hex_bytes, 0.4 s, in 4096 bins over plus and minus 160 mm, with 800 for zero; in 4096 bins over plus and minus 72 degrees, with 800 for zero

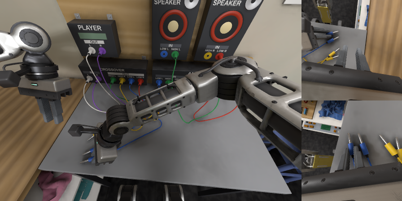R -189 427 117, -53 83 -19, -34 0 94, 12. L -286 293 186, -8 88 -46, -99 0 17, 23. Base. Head 0 49. Camera 1243, 0 75 66, 100 0 0

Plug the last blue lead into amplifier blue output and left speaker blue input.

7CA8125087C07E385AFFF8586F585A7977988F4CAF800800800800800
